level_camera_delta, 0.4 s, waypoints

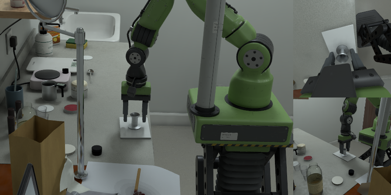R -4 731 1471, 0 100 0, 100 0 4, 51. Camera 774, 2 41 91, 100 -5 0

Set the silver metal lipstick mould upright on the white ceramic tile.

R517427496500500500540
